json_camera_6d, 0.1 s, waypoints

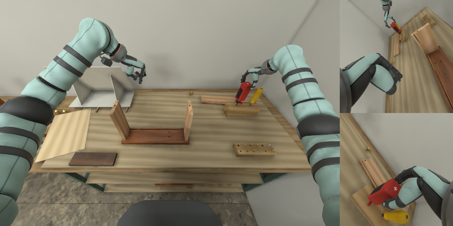R 413 -152 629, 2 70 71, -18 -70 69, 57, tips 13 5 104, 17 74 105, 3 76 105. L -130 -136 508, -2 70 72, -90 29 -31, 0, tips 18 -37 68, 14 -40 105, 5 -36 62. Base. Head 0 42. Camera 583, 0 -69 -72
{"right": {"position": [0.413, -0.152, 0.629], "rotation": [-0.984, 0.138, -0.112, -0.177, -0.702, 0.690], "gripper": 0.057, "thumb": [0.013, 0.005, 0.104], "index": [0.017, 0.074, 0.105], "middle": [0.003, 0.076, 0.105]}, "left": {"position": [-0.130, -0.136, 0.508], "rotation": [0.425, 0.654, -0.625, -0.905, 0.294, -0.308], "gripper": 0.000, "thumb": [0.018, -0.037, 0.068], "index": [0.014, -0.040, 0.105], "middle": [0.005, -0.036, 0.062]}, "base": [0.000, 0.000, 0.000], "head": [-0.001, 0.732]}

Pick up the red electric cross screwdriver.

{"right": {"position": [0.414, -0.132, 0.651], "rotation": [-0.978, 0.147, -0.150, -0.210, -0.706, 0.677], "gripper": 0.050, "thumb": [0.013, 0.009, 0.104], "index": [0.017, 0.070, 0.105], "middle": [0.003, 0.071, 0.105]}, "left": {"position": [-0.130, -0.136, 0.508], "rotation": [0.418, 0.655, -0.629, -0.908, 0.292, -0.300], "gripper": 0.000, "thumb": [0.017, -0.037, 0.068], "index": [0.014, -0.040, 0.105], "middle": [0.005, -0.036, 0.062]}, "base": [0.000, 0.000, 0.000], "head": [0.002, 0.732]}
